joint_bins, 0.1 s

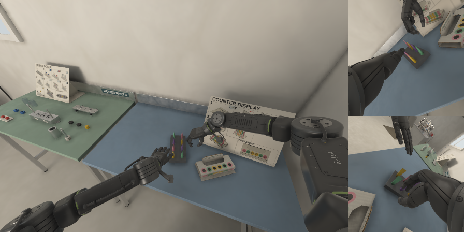R joints 78 50 -105 79 124 -41 -64, 542 -230 116, 1 1 -100, 32 95 1, 24, tips 12 21 104, 20 57 105, 6 57 105, -8 34 55, -18 33 50. L joints 44 22 -75 108 14 -72 55, 460 -46 115, 8 -3 -100, -90 43 -9, 25, tips 46 -87 62, 23 -121 81, 4 -129 86, -15 -122 82, -33 -103 71. Torso joints 861. Base. Camera 132 -28 691, 75 -16 -65, -22 -98 -1

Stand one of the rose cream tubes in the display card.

128 129 128 129 128 128 128 74 128 128 128 128 128 128 128 128 128 128 128 128 128 128 128 128 128 128 129 128 127 128 78 128 128 128 128 128 128 128 128 128 128 128 128 128 128 128 128 136 141 132
